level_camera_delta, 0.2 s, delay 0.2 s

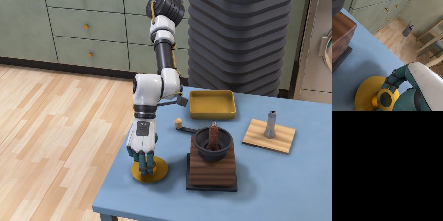R -71 875 883, 0 100 0, -14 0 -99, 32, tips 15 22 124, 23 69 125, 6 69 126, -10 43 56, -22 42 51. Base. Camera 902, -2 61 79, 100 3 0

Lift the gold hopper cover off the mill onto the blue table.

R500501501500500500503t500498500i500502500m500502500r500500500l501500500 B500500500
